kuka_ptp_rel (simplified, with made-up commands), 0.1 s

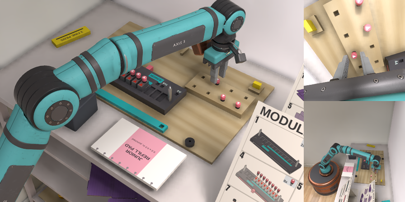R joints 21 33 63 0 85 -98, 914 -322 884, 0 0 -100, -97 23 0, 30. Camera -62 -721 1820, 59 39 -71, 55 -84 -1

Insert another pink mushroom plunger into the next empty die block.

PTP_REL {A1 0.00, A2 -0.01, A3 0.30, A4 0.00, A5 -0.28, A6 0.00}
